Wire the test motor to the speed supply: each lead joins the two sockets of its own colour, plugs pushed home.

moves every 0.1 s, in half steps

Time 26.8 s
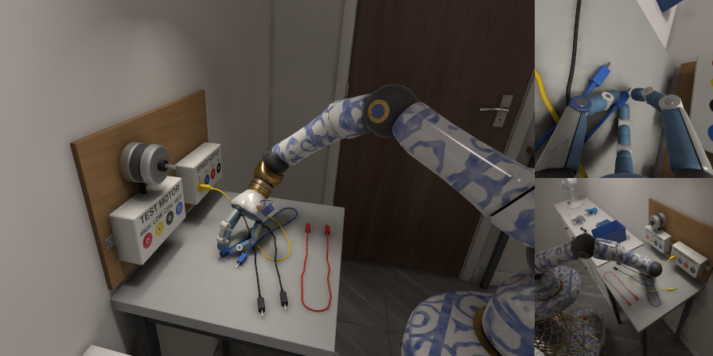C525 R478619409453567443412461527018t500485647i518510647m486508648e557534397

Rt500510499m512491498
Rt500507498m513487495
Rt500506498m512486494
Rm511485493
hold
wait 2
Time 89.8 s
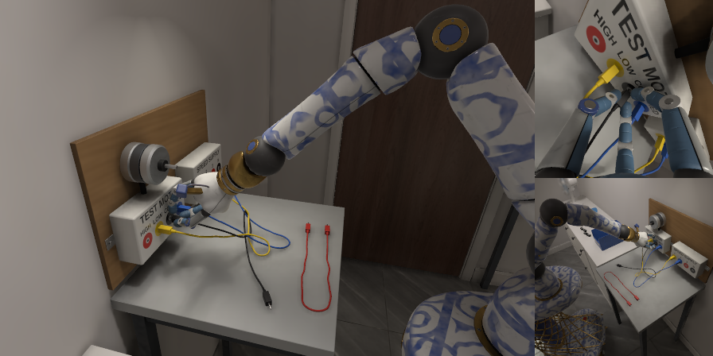C525 R454593402427565521493463593015t500487651i518510647m491509649e562503373

hold
hold
R497500500t500504499m504495498
R501502498t500501500m501500500
R503508497500500506500t500499500i501501500m499500500
R505508497502498513500t500498499i502501500m498500499
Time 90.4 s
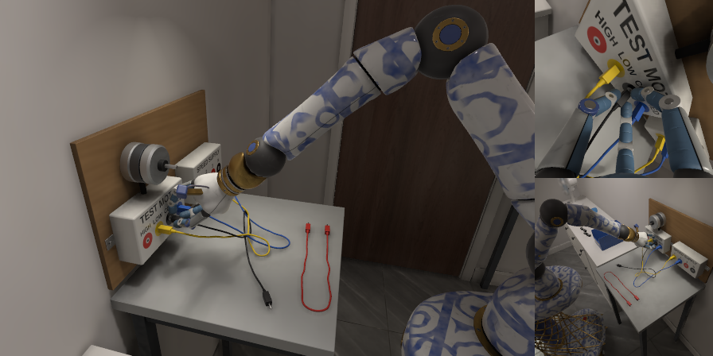C525 R454593402427565521493462592016t500486651i518510647m491510650e563504375

R510508498506498521500t500497499i503502500m497500499
R511504496509498532500t500497500i503502500m497500500
R511502496510498538500t500492498i507504500m491502499
R510502498510498540500t500494498i505503500m491500498
R511506496510498540500t500498497i503502500m495499498
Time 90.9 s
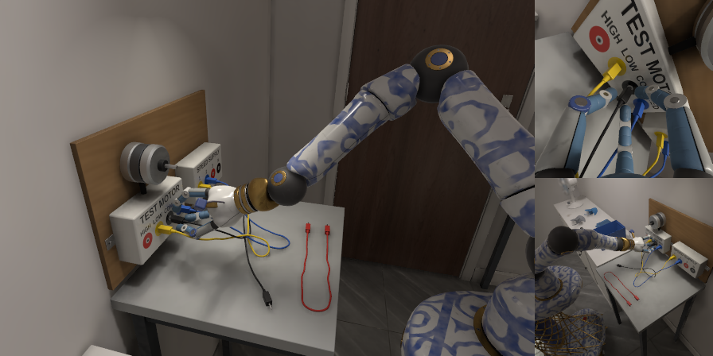C525 R456594401413542525504455589030t500479649i524514647m483512648e574519399

R510510495510496540500t500501498i499500500m500499499
R510510498510496538500t500502498i497499500e523606562
R507510498508498533500i496498500m502499500e519598548
R505508497506498527500t500501499i496497500
R504506495504498517500i496497500
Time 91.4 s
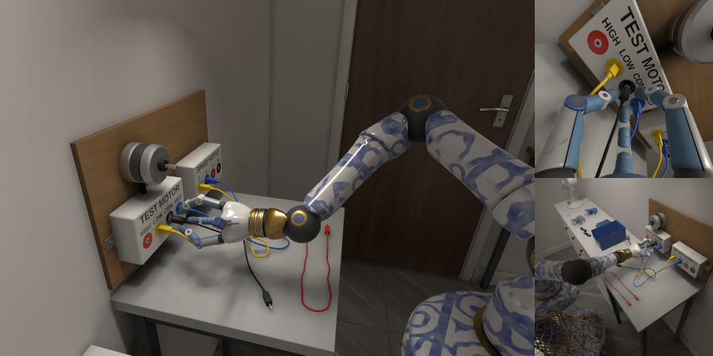C525 R458596401404515525515451586027t500481646i522513647m483510647e579542412

R504504498503500508500i496497500
Ri496498500
R500502500
Rt500499500
hold
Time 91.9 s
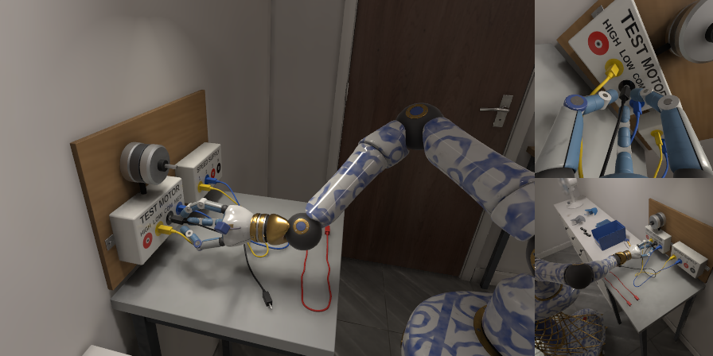C525 R458596401404509525518450585022t500481646i517509647m484510647e579545413

Rt500499501
Rt500501501i497498500m503498500
R499502502t500503501i495497500m505497500
R497504503t500504500m505496499
R497502503t500505500i495497499m505496499
Rt500505500i495497500m505497500
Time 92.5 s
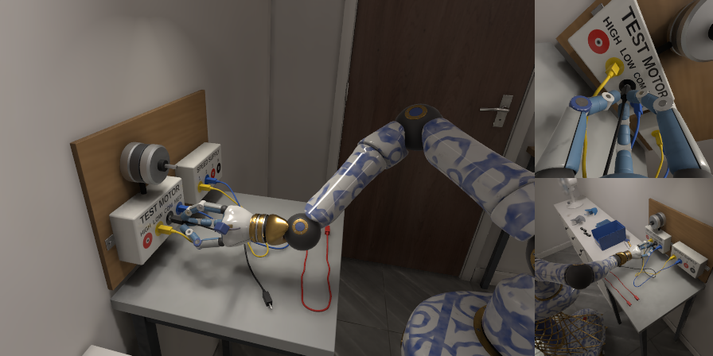C525 R458597401404509525518450585009t500486647i511506647m489506647e579546413

Rt500505500i495497500m504498500
Rt500505500i495497500m505498500
R497498503t500505500i499500499m501500499
R495496503t500503498i494497497m506497497
R486496504t500509495i486492492m514492492
